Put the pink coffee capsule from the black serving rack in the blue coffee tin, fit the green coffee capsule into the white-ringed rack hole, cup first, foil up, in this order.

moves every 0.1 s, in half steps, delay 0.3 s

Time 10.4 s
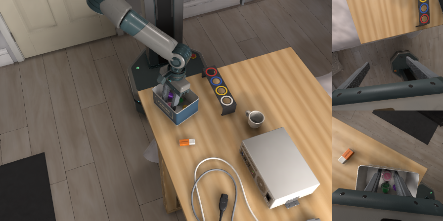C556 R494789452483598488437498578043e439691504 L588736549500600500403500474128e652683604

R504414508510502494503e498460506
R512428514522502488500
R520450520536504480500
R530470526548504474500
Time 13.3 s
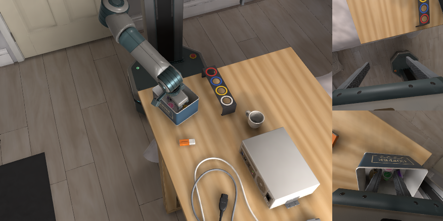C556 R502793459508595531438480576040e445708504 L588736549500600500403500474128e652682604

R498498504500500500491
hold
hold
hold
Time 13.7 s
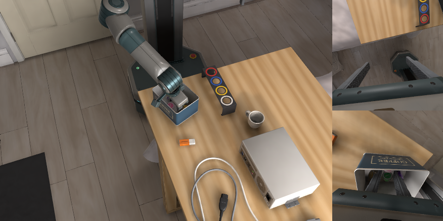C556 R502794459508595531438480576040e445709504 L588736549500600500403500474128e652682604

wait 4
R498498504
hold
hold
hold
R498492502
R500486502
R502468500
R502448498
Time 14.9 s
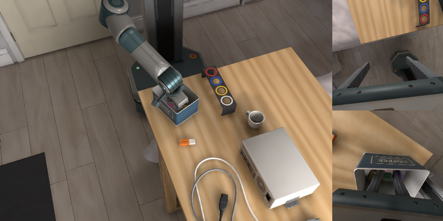C556 R502794459507595531438480576036e445708504 L588736549500600500403500474128e652682604

R502422498
R502400500
R506390500494498502500
R516390500486496506500e510426502
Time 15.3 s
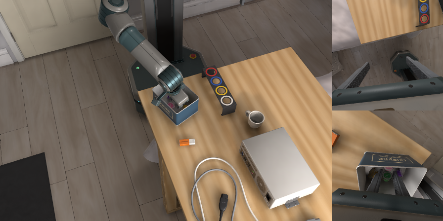C556 R502788459508595531438480576036e445705504 L588736549500600500403500474128e652682604

R538406500472490514500e528416508
R562426496456484522500
R582446496446478528500
R592460494438476532500
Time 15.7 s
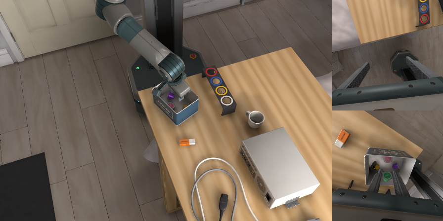C556 R504774458506596527438482576036e444694504 L588736549500600500403500474128e652682604

R596470492436476534500
R598476492434476536500
R598484492434474538500
R598490492434474540500
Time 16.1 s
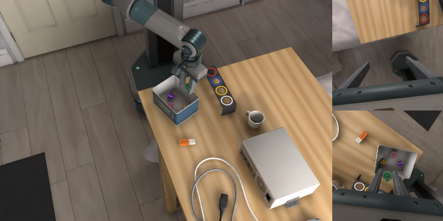C556 R516766457490599501432492573036e457682507 L589736549500600500403500474128e652682604

R600498492436476542500e660522561
R600504492436476542500e656556561
R602512494438478544500e656596567
R598520496440480542500e644624569
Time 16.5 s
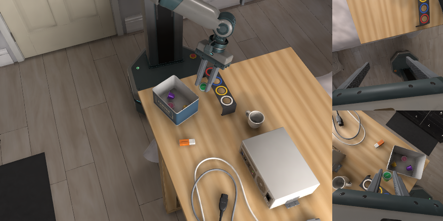C556 R531764456472590466423501564036e478678515 L588736549500600500403500474128e652682604

R582530500450484536500e620634565
R562536502460488528500e592628558 Le500504498
R536536504e558604540
R514532504486496510500
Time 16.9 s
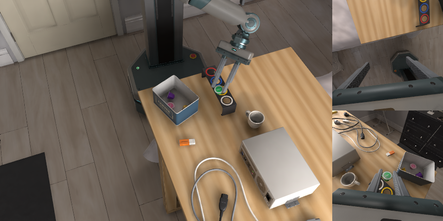C556 R546766454460567438417501555036e500692524 L589736549500600500403500474128e652682603

R502522502
hold
hold
hold
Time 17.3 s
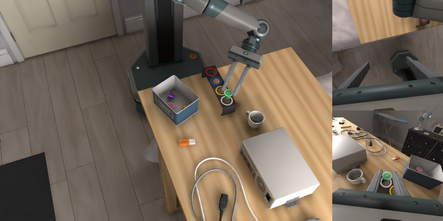C556 R553771454456553428414500552036e506704529 L589736549500600500403500474128e652683603

hold
hold
hold
hold
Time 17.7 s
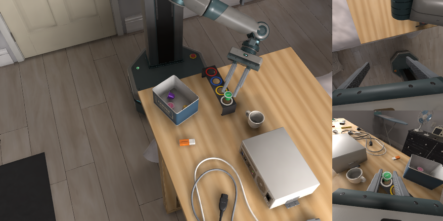C556 R553773454456553427414500551036e507705529 L589736549500600500403500474128e652683603

hold
R494496502
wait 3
R496498502
hold
hold
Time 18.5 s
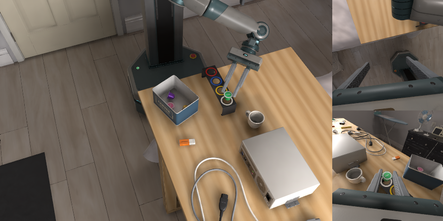C556 R553773454456553427414500551036e506705529 L589736549500600500403500474128e652683603

R496504502
R496510502e498528502
R496522502
R494530502
R494534500e504546508
R496534502e506546510
R496530502e502548508
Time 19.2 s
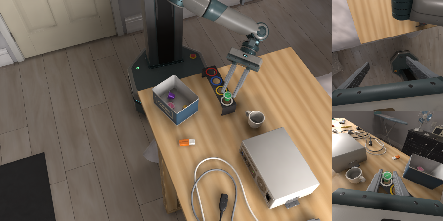C556 R553775454456553427414499551036e506709529 L588736549500600500403500474128e652683603

R496524502
R496518502
R496512502500500498514
hold
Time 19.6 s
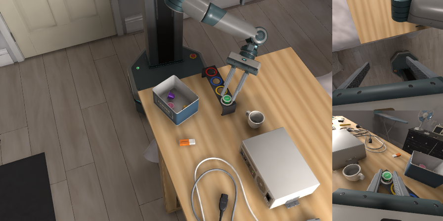C556 R552780454456553427414499552036e506714529 L589736549500600500403500474128e652683603

hold
R496500502500500500500
hold
R498500502
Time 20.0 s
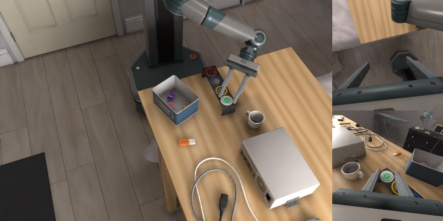C556 R552782454456553427414500552050e506716529 L589736549500600500403500474128e652683603

hold
hold
hold
R496494504
R498484508500500500505
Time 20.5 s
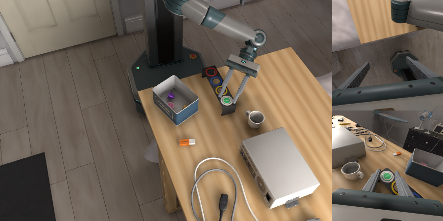C556 R552782454456553427414500552050e506716529 L589736549500600500403500474128e652683603

R500466518
R504444528500500500522
R508424548
R512410566500500500515
R516402580
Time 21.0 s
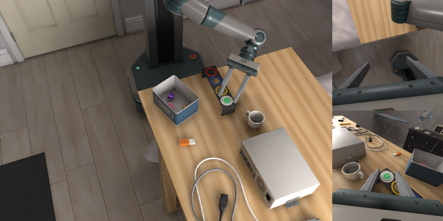C556 R553780455456553427414500551070e505713528 L589736549500600500403500474128e652683603

R516402584
R514416574
R510436558
R506462536
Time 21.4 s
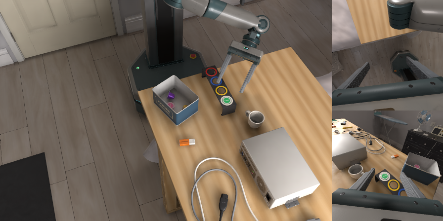C556 R555767464457553427414500551089e504702527 L588736549500600500403500474128e652683603

hold
R498492508
hold
hold
